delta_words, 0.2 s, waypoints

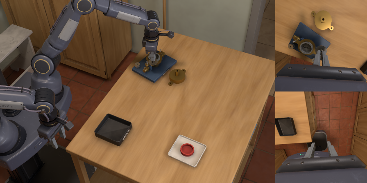R -363 1170 830, 0 100 0, -46 0 -89, 40. L -2 1280 1373, 0 100 0, -18 0 -98, 5. Base. Camera 1408, -4 74 67, 100 6 0

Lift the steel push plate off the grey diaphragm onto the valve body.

R right 0 L left 2 down 34 near 17 tipaway 0 close 5 B500500500
